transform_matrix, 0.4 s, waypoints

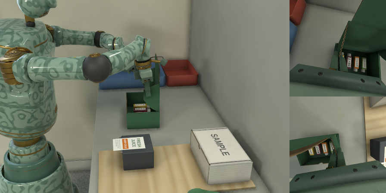R 575 -124 171, 13 0 -99, 5 -100 0, 2. L 571 89 155, 58 -5 -82, -9 -100 0, 2. Base. Camera 438 -1324 714, 9 90 -42, 99 -11 -1
right matrix: 0.990 0.050 0.131 0.575 0.050 -0.999 0.005 -0.124 0.132 0.002 -0.991 0.171; gripper: 0.002
left matrix: 0.813 -0.090 0.575 0.571 -0.073 -0.996 -0.053 0.089 0.578 0.001 -0.816 0.155; gripper: 0.002
base: 0.000 0.000 0.000

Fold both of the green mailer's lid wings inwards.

right matrix: 0.928 -0.067 0.365 0.557 -0.062 -0.998 -0.025 -0.117 0.366 0.001 -0.930 0.156; gripper: 0.000
left matrix: 0.659 0.026 0.752 0.555 0.018 -1.000 0.019 0.083 0.752 0.001 -0.659 0.137; gripper: 0.000
